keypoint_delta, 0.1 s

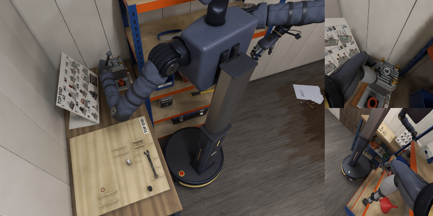R 579 895 957, 0 100 -1, -88 -1 -47, 96, tips 15 -12 123, 21 106 124, 4 106 125, -13 107 122, -28 104 102. L -365 949 982, 37 67 64, 87 0 -50, 0, tips 14 -46 120, 18 -48 124, 7 -45 63, -10 -43 56, -23 -42 51. Base. Camera 1135, -3 83 55, 100 4 0

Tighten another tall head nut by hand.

R497498498500500500500501500t500500500i500500500m500500500 L492504492498500499498500499t506475486i506530480m500500499r500500500l501500500 B500500500
